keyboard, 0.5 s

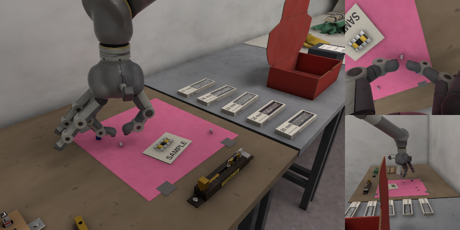R -121 342 518, -5 100 -2, -94 -5 -34, 13, tips 0 -19 158, 30 125 157, 0 17 160, -30 124 157. Base. Camera 379, 0 49 87, 100 0 0

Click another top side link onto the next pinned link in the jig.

> a1 f8
